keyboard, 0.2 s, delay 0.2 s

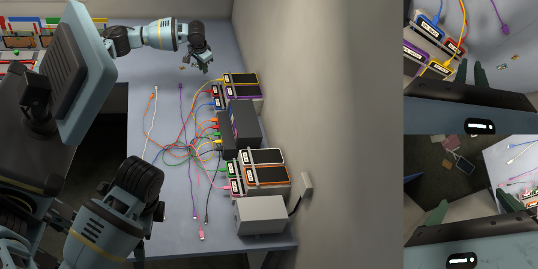R -75 802 414, 0 100 0, 7 0 100, 110. L 79 1038 1313, 20 97 16, -63 0 78, 17. Base. Camera 1184, 5 74 67, 100 -7 0

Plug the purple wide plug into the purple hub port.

L> a22 f11 w8 q11 z6
